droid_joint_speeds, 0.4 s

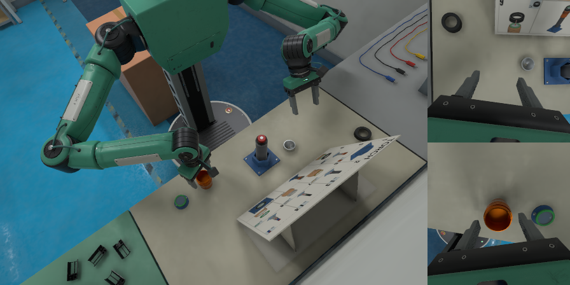R joints 71 51 -78 113 -102 91 35, 525 -231 57, 0 1 -100, 44 -90 -1, 75. L joints 52 44 -50 126 -129 101 56, 543 198 120, 42 -5 -91, -11 -99 0, 73. Torso joints 581. Base. Camera 946 -290 868, -52 17 -84, 51 85 -15

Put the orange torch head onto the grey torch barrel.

[-0.05, -0.05, -0.03, -0.08, -0.06, -0.05, -0.02, 0.32, 0.00, 0.00, 0.00, 0.00, 0.00, 0.00, 0.00, 0.34, 0.000, 0.000, 0.000, 0.000]
